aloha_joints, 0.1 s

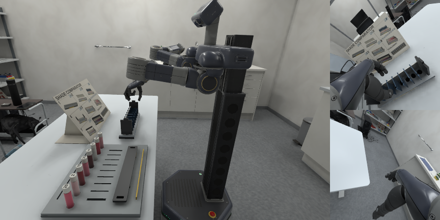R joints 40 102 85 86 -65 -93 -84, 222 -672 265, 0 0 -100, 77 -64 0, 96, tips 15 -12 123, 21 106 124, 4 106 125, -13 107 122, -28 104 102. L joints -2 98 -95 95 59 -89 98, 447 -92 188, 2 0 -100, -100 0 -2, 48, tips 15 -15 125, 24 -78 126, 6 -78 126, -10 -40 66, -21 -39 59. Torso joints 515. Base. Camera 288 955 550, -3 -92 -38, -100 2 4
[-0.035, 1.707, -1.665, 1.653, 1.034, -1.551, 1.715, 0.50, 0.015, -0.015, 0.125, 0.024, -0.078, 0.126, 0.006, -0.078, 0.126, -0.010, -0.040, 0.066, -0.021, -0.039, 0.059, 0.692, 1.789, 1.483, 1.508, -1.134, -1.622, -1.470, 1.00, 0.015, -0.012, 0.123, 0.021, 0.106, 0.124, 0.004, 0.106, 0.125, -0.013, 0.107, 0.122, -0.028, 0.104, 0.102, 0.515, 0.000, 0.000, 0.000]

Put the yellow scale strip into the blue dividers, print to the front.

[0.140, 1.718, -1.663, 1.840, 1.021, -1.542, 1.737, 0.31, 0.015, -0.024, 0.125, 0.024, -0.065, 0.126, 0.006, -0.066, 0.126, -0.010, -0.040, 0.065, -0.021, -0.039, 0.060, 0.692, 1.790, 1.482, 1.507, -1.135, -1.622, -1.469, 1.00, 0.015, -0.012, 0.123, 0.021, 0.106, 0.124, 0.004, 0.106, 0.125, -0.013, 0.107, 0.122, -0.028, 0.104, 0.102, 0.514, 0.000, 0.000, 0.000]
